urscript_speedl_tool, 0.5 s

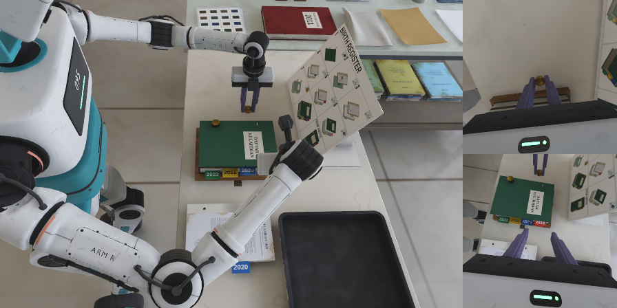R 144 695 454, -2 87 50, 100 0 4, 60. L 95 813 780, -1 100 1, 100 1 4, 25. Base. Camera 1656, 4 81 58, 100 -5 0

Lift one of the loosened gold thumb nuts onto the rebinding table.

speedl(in_tool([0.000, 0.000, 0.000, 0.00, 0.00, 0.00]), a=5) # right
rq_move(135) # right
speedl(in_tool([0.000, 0.000, 0.072, -0.01, 0.00, 0.55]), a=5) # left
rq_move(217) # left
set_base([0.000, 0.000, 0.000])
